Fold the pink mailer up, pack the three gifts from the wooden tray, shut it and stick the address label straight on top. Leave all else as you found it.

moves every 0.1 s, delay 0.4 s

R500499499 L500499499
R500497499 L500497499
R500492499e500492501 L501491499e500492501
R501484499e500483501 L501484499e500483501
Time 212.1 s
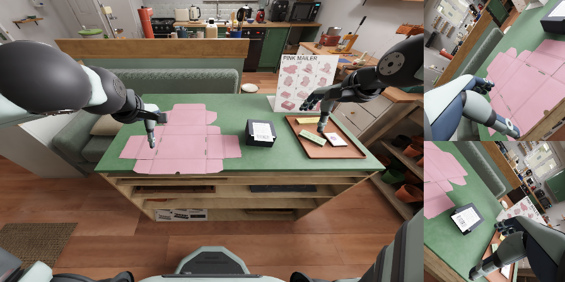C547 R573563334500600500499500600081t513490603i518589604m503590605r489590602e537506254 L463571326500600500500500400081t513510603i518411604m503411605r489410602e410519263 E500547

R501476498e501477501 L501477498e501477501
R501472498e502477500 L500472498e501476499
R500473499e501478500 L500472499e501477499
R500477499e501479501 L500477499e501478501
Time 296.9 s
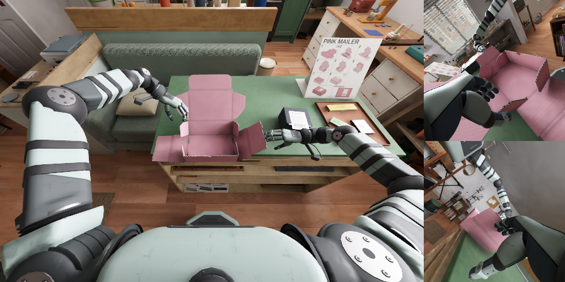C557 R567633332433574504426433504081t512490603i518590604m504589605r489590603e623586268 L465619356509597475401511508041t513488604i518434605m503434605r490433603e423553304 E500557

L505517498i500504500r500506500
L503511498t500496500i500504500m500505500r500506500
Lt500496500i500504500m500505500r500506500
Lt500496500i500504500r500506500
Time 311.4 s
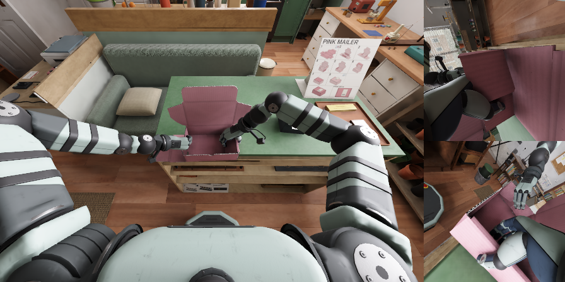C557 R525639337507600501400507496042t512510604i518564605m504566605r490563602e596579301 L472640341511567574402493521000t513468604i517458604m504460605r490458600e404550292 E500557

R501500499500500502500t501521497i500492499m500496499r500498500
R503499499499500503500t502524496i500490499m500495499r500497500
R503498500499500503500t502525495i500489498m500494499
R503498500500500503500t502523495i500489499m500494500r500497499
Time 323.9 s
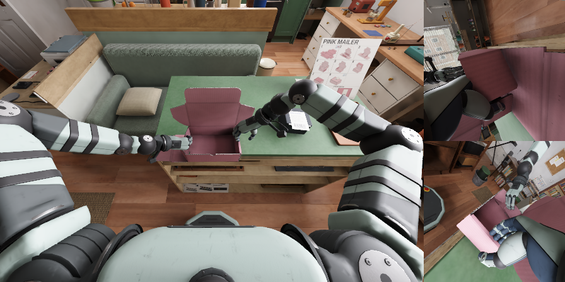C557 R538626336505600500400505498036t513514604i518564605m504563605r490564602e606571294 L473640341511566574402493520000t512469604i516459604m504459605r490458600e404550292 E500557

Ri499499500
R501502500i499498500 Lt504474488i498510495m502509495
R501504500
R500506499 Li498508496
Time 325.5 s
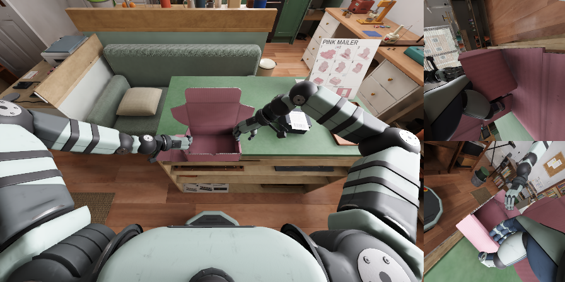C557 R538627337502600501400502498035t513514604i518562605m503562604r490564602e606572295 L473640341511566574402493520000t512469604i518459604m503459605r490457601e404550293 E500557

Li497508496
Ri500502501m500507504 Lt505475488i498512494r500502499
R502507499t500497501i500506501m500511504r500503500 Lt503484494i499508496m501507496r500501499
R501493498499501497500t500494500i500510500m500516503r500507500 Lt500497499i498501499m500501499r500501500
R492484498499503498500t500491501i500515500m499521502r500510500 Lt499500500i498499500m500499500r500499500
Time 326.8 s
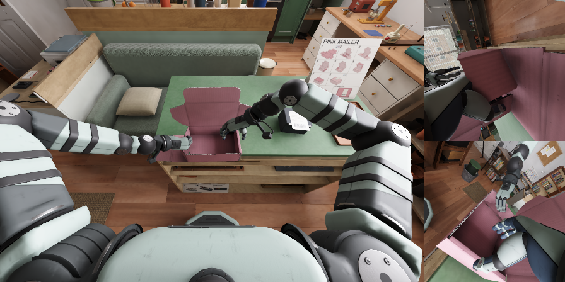C557 R523623334502600500401502514072t513499605i518582606m503584606r490581602e601572298 L473640340510567574402493520002t512471604i518457604m502457605r490457601e404550291 E500557

R501529499t500499500 L497485498492480492500t500511500i500487500m500487500r500489501
R501523499 L495494498490475490500t500511500i500488500m500487500r500489500
R501519500e499513498 L494498497489473489500t500512500i500488500m500488500r500487500
R500515499 L494497497489473489500t500512500i500488500m500488500r500486500
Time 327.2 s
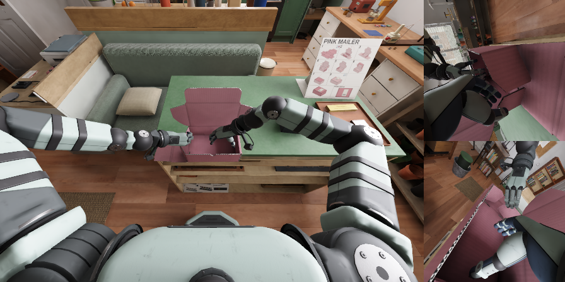C557 R515636333501600500402501521081t513490603i518588604m503589605r489590602e597579300 L472630340509568573401495516024t513481604i518445605m503445605r490446601e402543286 E500557

R502515498499501499500 L494498498489473490500t500512500i500488500m500488500r500486500
L494499500489473490500t500512499i500489500m500488500r500489500
L494499500489473489500t500509499i500489499m500489500r500491500
Rm499501502 L494498500489473489500m500492500r500493500e516485503
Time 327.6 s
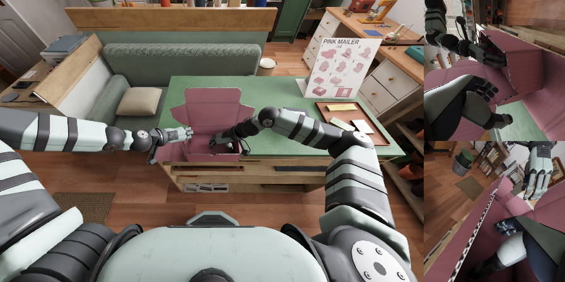C557 R514645334500600501402500521081t513489603i518589604m504589604r489590602e597584300 L470627339495577564402508483052t512494604i518429605m503429605r490431602e402541284 E500557

Rt500502501 L493498499489473489500r500494500e520482503
Rm498502503 L493497499489473489500e525479503
L493498499489473489500
Rt500503501 L493498500489473489500
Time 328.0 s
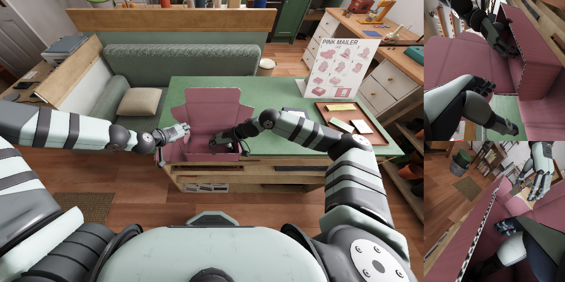C557 R514646335498600502402497522081t512488603i518589604m504589604r489590602e597586300 L467626339486587547418516446081t512508604i518414605m503415605r490416602e406536286 E500557

L492498500489472489500
Rm497502502 L492498500489472489500
L492499499488473489500
Rm497503502 L497507499490476490500
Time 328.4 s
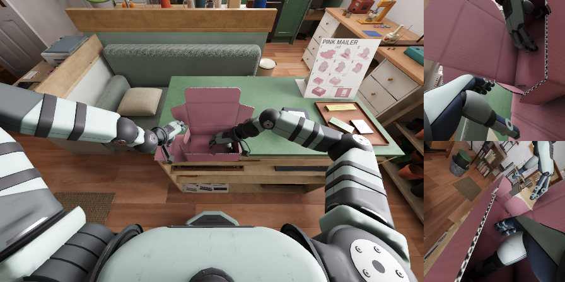C557 R514645335497600502402497522081t513489603i518589604m504589605r489590602e597586300 L464625338486595527447516417081t512510603i518411604m503410605r490410602e415528287 E500557

Rt501502501 L510524500493483493500
Rm497503501 L517534500496491496500
L512523501
hold
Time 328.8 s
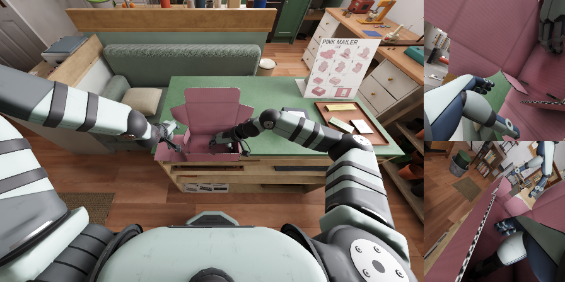C557 R514645335497600502402496522081t513489603i518589604m504589605r489590602e597586300 L461625337494600508485507401081t512510603i518411604m503410605r490410602e424523288 E500557

Rm496503501 L499500500
L498500500500499500500
L499500501
hold
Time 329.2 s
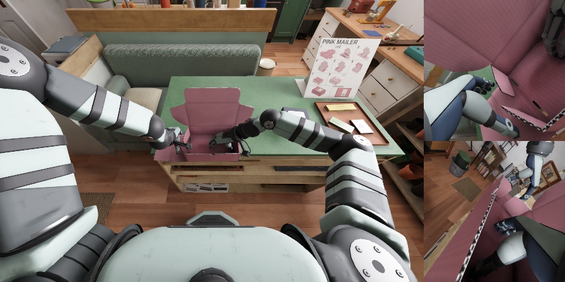C557 R514645335496600502402496522081t513489603i518589604m504589606r489590602e597586300 L466635336500600500502500400081t512510603i518411604m503410605r490410602e433528296 E500557

hold
hold
Rm496504500
L498501502
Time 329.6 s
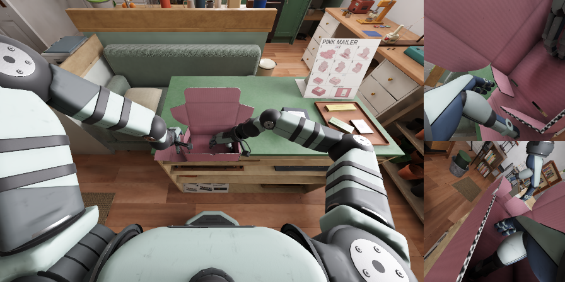C557 R514645335497600502402496522081t513489603i518589604m504589606r489590602e598586300 L466635336500600501503501400081t512510603i518411604m503410605r490410602e434528296 E500557

L498501503
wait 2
Rm495504501
hold
L505501501
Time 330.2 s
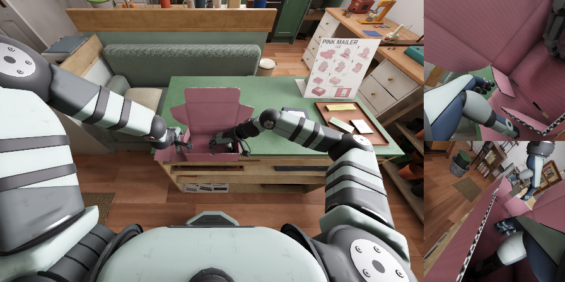C557 R514645335497600502402497521081t513489603i518589604m504590605r489590602e597586300 L466635337500600501503501400081t512510603i518411604m503410605r490410602e434528296 E500557

L515501501
L524500501
L527500501
L528500501e524503505
L528500501t501501500e523504504
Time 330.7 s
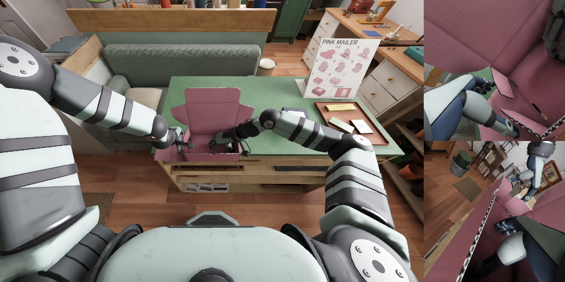C557 R514645335497600502402497521081t512489603i518589604m503589605r489590602e598586300 L468635337500600501503501400081t512510603i518411604m503410605r490410602e435528297 E500557

L528500502e524503503
Rm496505501 L528500501t503502500
L523500498t503502500
Rt501503501 L515500495t503502500
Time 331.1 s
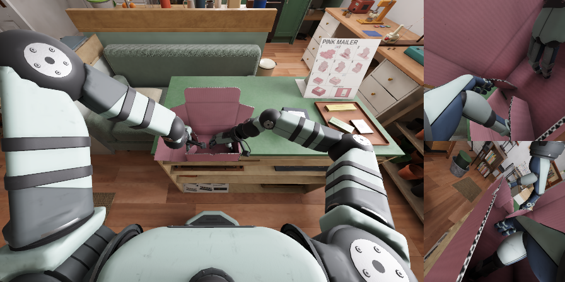C557 R514645335497600502402497521081t512489603i518589604m503589605r489590602e597586300 L479635337500600501503501400081t510510603i517412604m503410605r490410602e445528299 E500557

L507501494
hold
Lt501502499
Lt501503499m501499500
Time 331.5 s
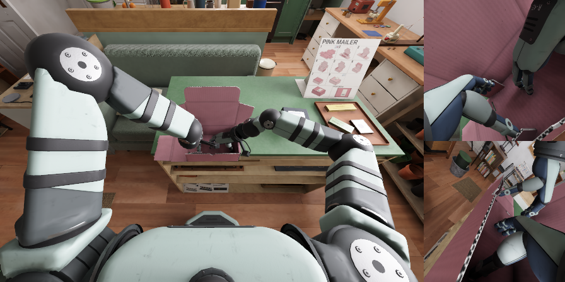C557 R514645335497600502402496521081t512490603i518589604m503590605r489590602e597586300 L489635337500600501502501400081t512510603i518411604m503411605r490410602e454529299 E500557

Rt502502500 Lt501504499
hold
Lt500504499
Rt502503501
Rt502504501
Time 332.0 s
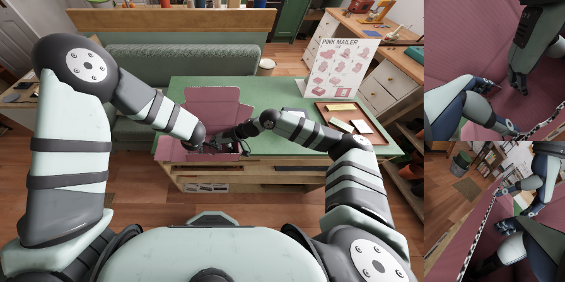C557 R514645335497600502402496521081t512490603i518589604m503590605r489590602e597586300 L490635335500600501503501400081t514509604i518411604m503411605r490410602e457529299 E500557

L499500500t500505498
Rt502505501
Rm496504500
Rt502505501 L488500501t500505498
Rt502505501 L469498502
Rt502505501 L452497503500501500500t499505498
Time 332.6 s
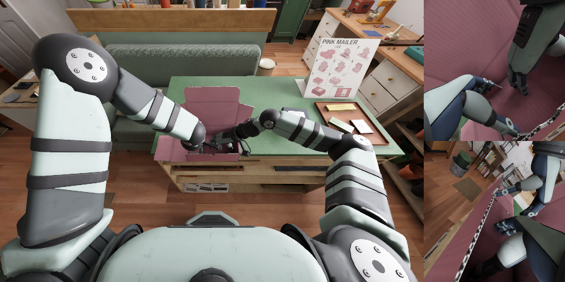C557 R514645335497600502402497521081t513490603i518589604m503590605r489590602e597586300 L490635335500600501503501400081t513509604i518411604m504410605r490410602e457529299 E500557

Rt502505501m496502501 L446497503500502499500
Rt502504500m496501501 L451497501501507499500t499502499
Rt502503500 L461498499502516498500t499498501
L468498497504524497500t500496502
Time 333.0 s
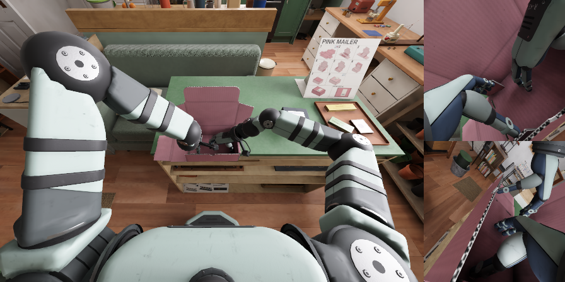C557 R514645335498600502402497521081t513491603i518589604m503592605r489590602e596586300 L485634335500600501503501400081t514512603i518411604m504410605r490410602e451528299 E500557

Rm496501501 L471498496505529496500m499500500
L473497495505530496500
Rm496501501 L474497495506531496500e439530458
L475497496506531496500e453528461
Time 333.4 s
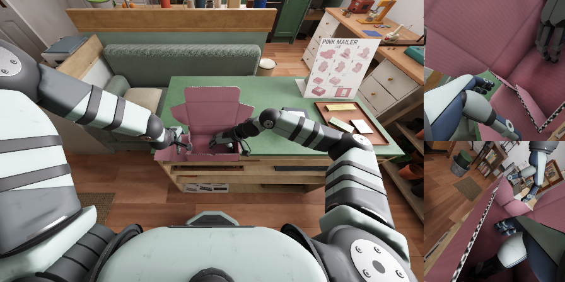C557 R514645335498600502402497521081t513491603i518589604m503591605r489590602e597586300 L466633336502600502491502400081t513514602i518411604m504410605r490410602e427528294 E500557

Rt502504501m496501502 L475498496506531496500
L475498496506531497500
L475498496506530497500
L475499496505530496500
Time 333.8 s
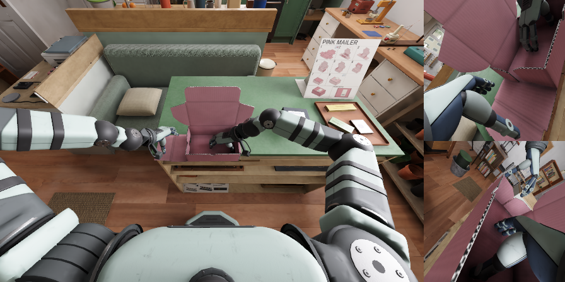C557 R514645335498600502402497521081t513490602i518589604m503590605r489590602e598586300 L456631334510599507452511413081t513510603i518411604m503410605r490410602e397538278 E500557

L475500494505529494500
L480501495504523495500
L490501497502512497500
hold
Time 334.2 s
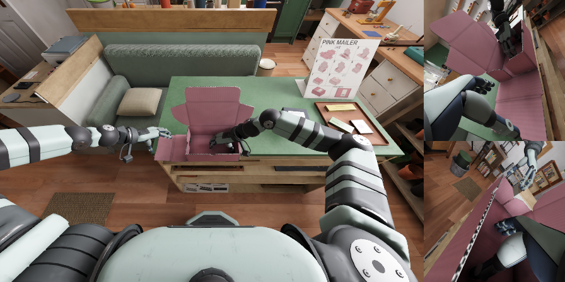C557 R514646335497600502402497521081t513490602i518589604m503590605r489590602e598586300 L446630332518598510421521443081t513510603i518411604m503410605r490410602e387546268 E500557

Rt501504501
L500500501
hold
Rm497502501 L498503497501500497500
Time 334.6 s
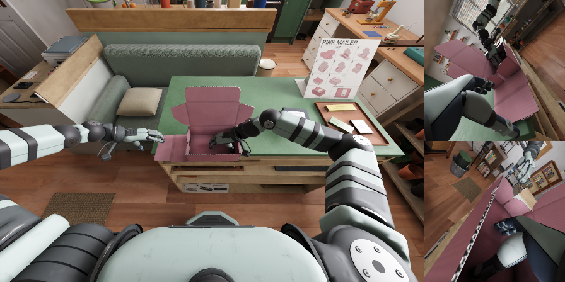C557 R514645335497600502402497521081t513490603i518589604m503589605r489590602e598586300 L439630330527596509408529472081t513510603i518411604m503410605r490410602e386548267 E500557

L495511487504503486500
L492517478505504477500
L491518477505504477500
L493515480505503480500
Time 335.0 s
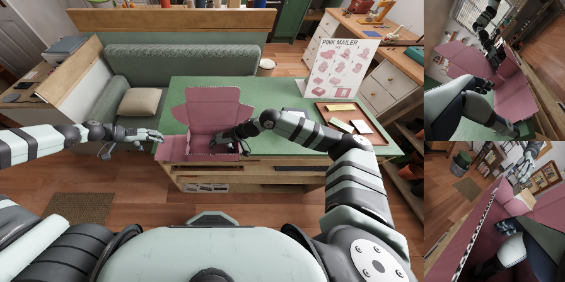C557 R514645335497600502402497521081t513490603i518589604m503589605r489590602e598586300 L439630330528596509409529472081t513510603i518411604m503410605r490410602e386548268 E500557

L495514483505502482500
L495512485504501484500
Rt500503500m497502500 L496510488503501487500
L496509490502501489500
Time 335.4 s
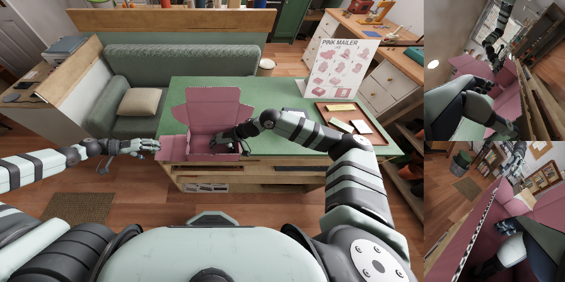C557 R514645335497600502402497521081t513490603i518589604m503589605r489590602e598586300 L437635321554583513419555480081t513510603i518411604m503410605r490410602e380562261 E500557

L497509490502501489500
Rm497502501 L497509489502501489500
L499512489503498489500
Rm497502502 L500516490504493489500
